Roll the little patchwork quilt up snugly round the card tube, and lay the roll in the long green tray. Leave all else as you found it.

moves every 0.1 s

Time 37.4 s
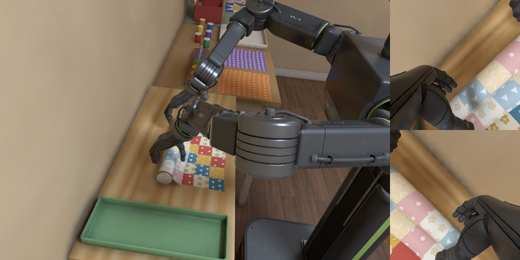C539 R497651448514599499401514506062t513502605i518577605m503577605r489577602l477578590e560570498 L491651402513599498597487480062t512498605i517423605m503423605r489423602l477422590e533573333

Ll499500500
R501499499500500500500 L501499500
Ll500499500
hold
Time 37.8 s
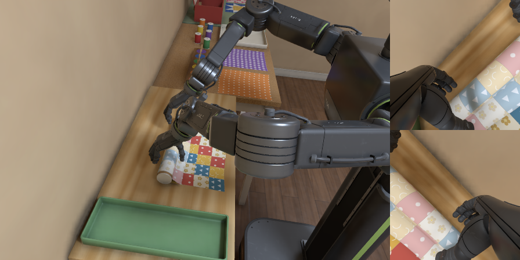C539 R497651448514599498401514506062t513502605i518577605m503577605r489577602l477578590e560570498 L491651402513599498597486480062t512498605i517423605m503423605r489423602l477424591e533573333

R501500500500500502500t500501500i500499500r500499500l500499501 L501500500500500502500l500498499
R503504501502500511500t500506500i500497500m500499500 L502504499501500511500t501495500i500503500m500501499
R505508500503500521500t500501500i499500500m501500500 L504508499503500521500t500499500i500501500m500501500
R505512499503500526500i499500500m500499500 L505512499504500526500t500496500i500502500m500501500
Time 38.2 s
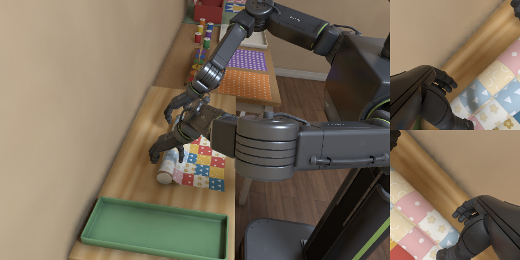C539 R497653448503600501400503506058t513505605i518575605m503576605r489576602l477577591e561572499 L490653402502600499598497480058t513495605i517425605m503424605r489423602l477422591e533574332

R504513498502500525500t500499500i500499500m500498500r500498500l500499500 L505514500504500524500t500501500r500502500l500501501e499520498
R502515499502500520500 L503515501503500519500t501500500m500502500l500503501e498522501
R501516499501500514500t500502500i500498500m500498500r500498500l500496501e500518502 L501515502502500514500t500498500i500503500m500503500l500506501e499520503
R500511500501500509500t500508500i500493500m500493500r500493500l500491501e497511498 L501511501502500509500t500492500i500508500m500508500r500506500l500511501e499515502
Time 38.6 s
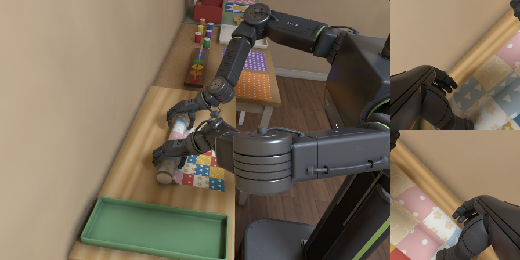C539 R497657448480598503402480506058t513504605i518574605m503575605r490575602l477576591e561580501 L490657402480598502596520480057t513495605i517426605m503425605r489425602l477424591e533581331

R501505499t500511500i500488500m500488500r500488500l500487501e500510500 Lt500489500i500512500m500512500r500512500l500511500e500508501
Rt500511500i500488500m500488500r500488500 Lt500489500i500511500m500511500r500511500l500504500
Rt500502500i500499500m500499500r500495500l500498500 Lt500496500i500503500m500500499r500506500l500502500
Rt500509499i500497499m500500499r500498500l500500499 Lt500490499i500504499m500501499r500503500
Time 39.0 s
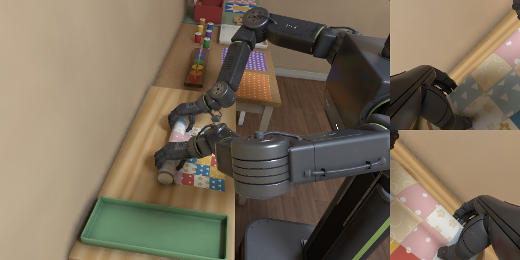C539 R497659448474597504404474506045t513508605i518567606m503566606r489564603l477564592e561583502 L490659402474596504595526481046t513491605i517433606m503434606r489435603l477434592e533583332

Rt501514498i500495499m500499499 Lt501485498i500506499m500501499
Rt501514498
R500500500500500499500t501514498i500493499m500497499r500497499 L500500500500500499500i500507499m500503499r500503499l500501500
R498500500499500494500r500496499l500499500 L498500500499500494500
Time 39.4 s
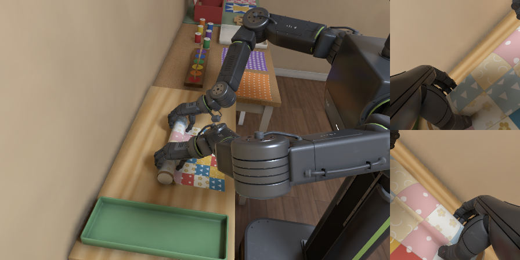C539 R497659448474597504404474506045t513510604i518568605m503567605r489566603l477564591e561583502 L490659402474597504595526481045t513490605i517432605m503433605r489434603l477435592e533583332

R495499501498500488500t500514498 L495500500498500488500i500508499r500502499l500501500
R492499501498500480500 L492499500497500480500m500503500
R489499502497501475500m500497500r500498500e491483486 L489500500496500475500
R487498501496501472500t500513499i500493500m500497500l500498501e488489481 L487499501496500472500t500486498r500502500l500501500
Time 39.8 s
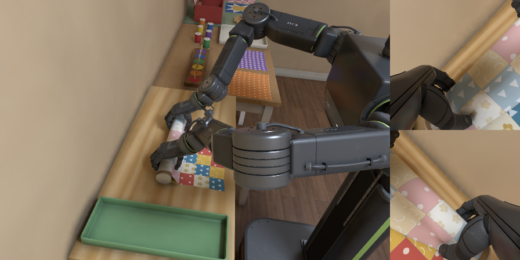C539 R495660448495600502400495506041t513512604i518566605m503565605r489564602l477564591e559578498 L489660402495600500598505480044t514489605i518433605m503433605r489434602l477436592e532579334

R488497501496501472500r500498500e488495480 L487497502497500472500m500503500
R490497501496500475500l500499500 L490497502498500475500
R493497500497499481500t500514498i499493499m500496499 L493497501498500481500r500502500
R497497499498499493500 L497498501499500493500e498501511
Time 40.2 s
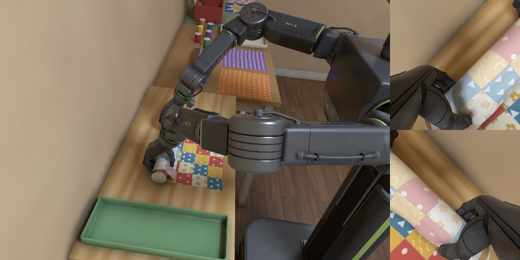C539 R491659449526597497404526506041t513512605i518566605m503565605r489564602l477564592e556577492 L485660402525597496595475480043t514489604i518433605m503433605r489434602l477437592e531578340

R501498499501500506500 L501498500501500506500
R505498499502500516500 L505498500502500516500m500504499
R507498499503500522500 L508498499503500522500e502500487
R508498499503500525500i500493499 L508498499504500524500e503508482
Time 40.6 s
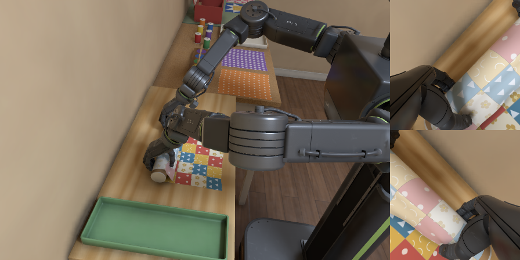C539 R492659449513599499401513506040t513512605i517565605m503565605r489564602l477564591e557575494 L485659403512599497597488480043t514489604i518433605m503433605r489433602l477436592e531576338

R508499499503500526500 L508499499504500525500e502516484
R508499498503500526500 L508499499504500526500e502518486
R508499498502500525500 L508498500504500525500
R506499498502500519500 L507499500504500519500
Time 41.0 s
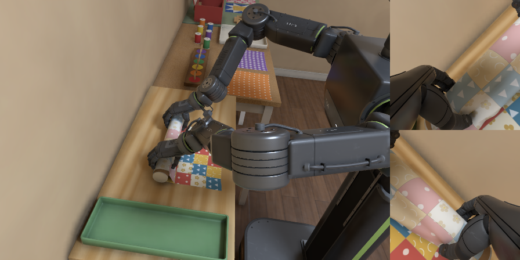C539 R493659448482598503402482506040t513512605i518565605m503565605r489564602l477564591e560580500 L487659402482598502596518480043t514489604i518433605m503433605r489434602l477437592e532581333

R504499499501500512500 L505499500502500511500
R502500499500500504500 L502500500501500504500
R501500499499500499500 L501500500500500500500
L501499501500500498500
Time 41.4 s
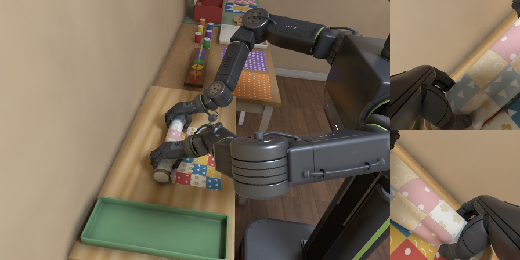C539 R494659448474596504404474506040t513513605i517565605m503564605r489564602l477564591e561583501 L487659402473596503594527481043t514489604i517433605m503433605r489434602l477437592e533584332

hold
L501499500
hold
hold
hold
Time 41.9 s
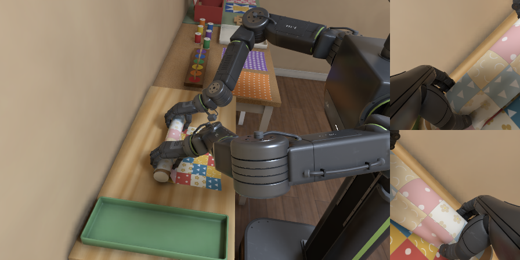C539 R494659448475597503403475506040t512513605i517565605m503564605r489564602l477564591e561583501 L487659402474597503595526481043t513489604i517433605m503433605r489434602l477437592e533583332

R501499500
Rr500498500
hold
hold
hold
Rr500498499
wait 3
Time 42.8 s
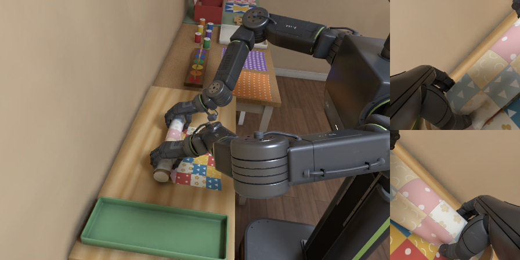C539 R494659448475597503403475506039t513513605i517565605m503564605r489563602l477564591e561582501 L487659402475597503595526481043t513489604i517433605m503433605r489434602l477437592e533583332

hold
hold
hold
hold
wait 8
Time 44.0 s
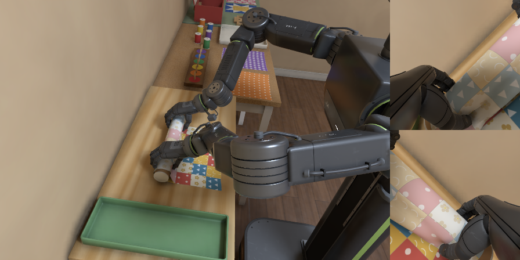C539 R494659448475597503403475506039t513513605i517565605m503564605r489563602l477564591e561583501 L487659402475597503595526481043t513489604i517433605m503433605r489434602l477437592e533583332

hold
hold
hold
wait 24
R498499500500501494500 L499497500499500495500
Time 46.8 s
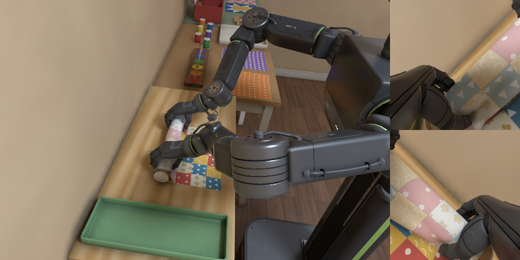C539 R494659448475597503403475506039t513513605i517565605m503564605r489563602l477564591e561583501 L487659402475597503595525480043t513489604i517433605m503433605r489434602l477437592e533583332

R496499501499501487500 L497495500498500488500
R493499502498500477500 L493493499496500477500
R493499502496500468500m500497500e489483482 L490491499495500468500e499485507
R491497502495501463500e486491478 L488491500495499463500e497481524
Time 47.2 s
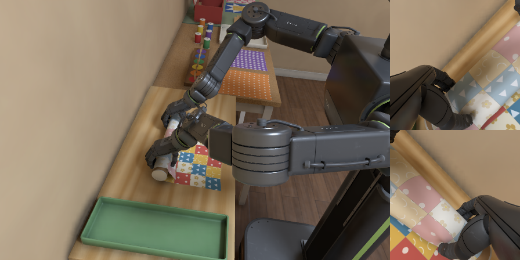C539 R492660449499600501400499506039t515513605i518565605m503564605r489563602l477564591e558577497 L486658402498600499598502480043t515489604i518433605m503433605r489434602l477437592e532579334

R491496500495501463500e485502474 L488492502496499462500
R494496499495500468500t498513498i500493500r501499500 L490493503497500468500
R497498499496499477500 L494496502498500476500
R499499498497499490500t499513498i500493499m500497499 L498500501500500490500
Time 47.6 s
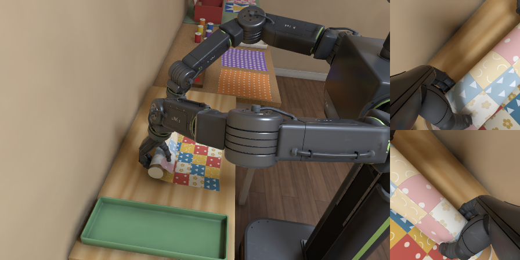C539 R490659449539592495408539506037t514514604i518564606m503563605r490564602l477565591e554579489 L483656403539592494590461481043t514489604i518433605m503434605r489434602l477436592e531578343

R501500498500500503500t499514498 L502503500501500503500
R503500499502500515500 L504502500502500516500
R505500500504500524500 L507502499503500524500
R507501499504500530500e511497520 L509501499504500529500e504493479
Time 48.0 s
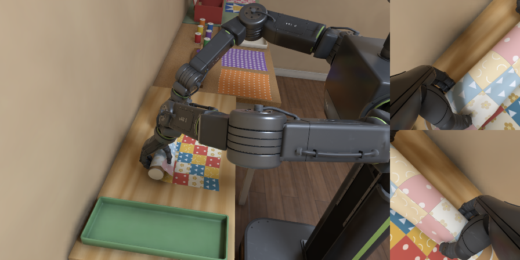C539 R490659449526597498404526507036t514515604i518564605m503563605r490564602l477565591e555577491 L483657403525597496595475481043t514489604i518433605m503434605r489434602l477436592e531576341

R507500499504499533500e513509523 L511499498505501532500e503503479
R508499498503499533500 L512497499505501533500
R508498498503500532500 L512496499505501531500
R507498497502500526500e507517510 L510497500505500525500e502513489
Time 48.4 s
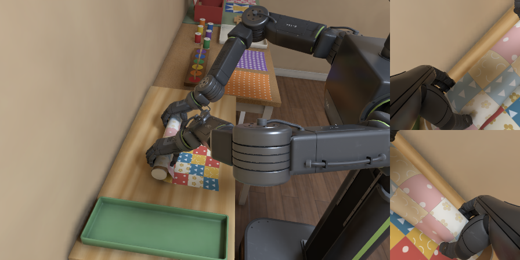C539 R492659449484599504402483506036t514515604i518564605m503563605r490564602l477565591e560581499 L486656402483599501596517480043t514489604i518433605m503434605r489434602l477437592e532578334

R507499493501500520500e489482482 L508498500504500519500e500516495
R504498499501500513500e481457465 L506499500503500513500e500512498
R501497502e484460468
Re492478481
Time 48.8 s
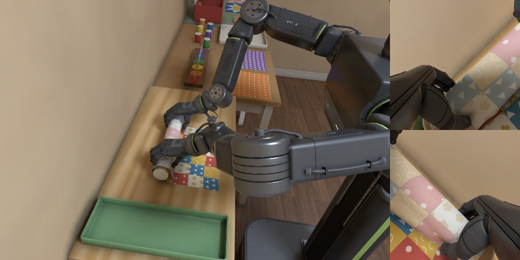C539 R492659448469595504405469505036t512515604i518564605m503563605r490564602l477565591e556572492 L487656402469595505593531480043t513489604i518433605m503434605r489434602l477437592e533582332

L501500500
hold
hold
hold
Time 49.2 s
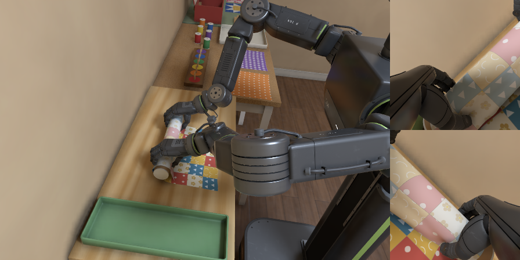C539 R492659449469595504405469506036t513515604i518564605m503563605r490564602l478565591e555570491 L487656403469595505593532481043t513489604i518433605m503434605r489434602l477437592e533582332

hold
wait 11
Lt500490499i500505500m500501500r501500500l500498500
L501499500t499497500i500499500m500497500r500496500l500493500
Lt499503500i500495500m500495500r500494500l501492500
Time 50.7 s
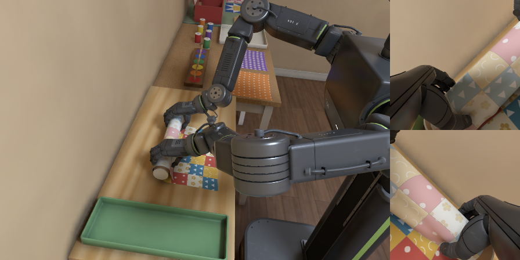C539 R492659449469595505405469506036t513515604i518564605m503563605r490564602l478565591e555570491 L487656402469595504593532481045t513489604i518431605m503432605r490432602l477432592e533582332

Lt499504500m500495500r500494500
Lt499505500i500496500
Rm500497500 Lt500503500i500498500l500497500
Lt500501500
L501499500500500501500t500501500i500499500m500498500r500499500l500499500
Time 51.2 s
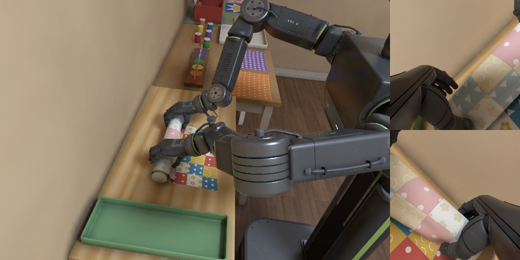C539 R492659449469595505405469506035t513515604i518564605m503562605r490564602l477565591e555570491 L487656403469595504593531481054t513494604i518427605m503428605r490427602l477426592e533582332

L500501500500500505500t500501500l500498500
L500502500501500510500t500499500i500501500m501500500r500501500l499500500
L500503500501500513500t500499500m500501500r500501500
L500503500502500512500t500498500i500503500m500502500r500502500l500501500
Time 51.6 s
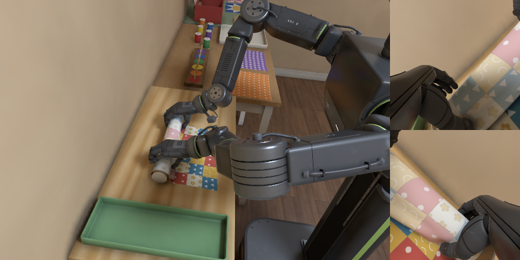C539 R492659449469595505405469506035t513515604i518564605m503562605r490564602l477565591e555570491 L486657403460592505590540481054t513494604i518428605m504427605r490427602l477427592e533585332

L501502500502500509500t500493500i500507500m500507500r500507500l500505499
Lt500489500i500511500m500512500r500511500l500508499
Lt500495500i500502500m500501500r500505500l499504499
Ri500492499 Lt501490499i500505500m500501500r500504500l499503499
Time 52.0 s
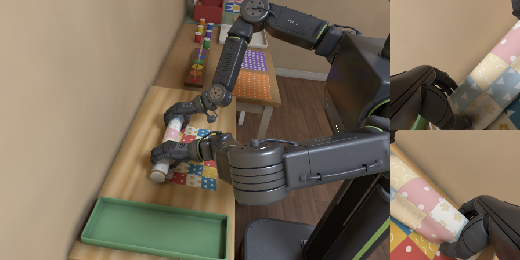C539 R492659449469595505405469506035t513515604i518564605m503562605r490563602l477565591e555570491 L486657403453588506586547482044t513490605i518433605m503434605r490436602l477435592e533588332

Lt501486498i500506499m500501499
L501500500
R503500498e497495492 L502501500t501486498i499508499m500503499r500503500l500501500
R504502498e494490484 L503504500r500504500
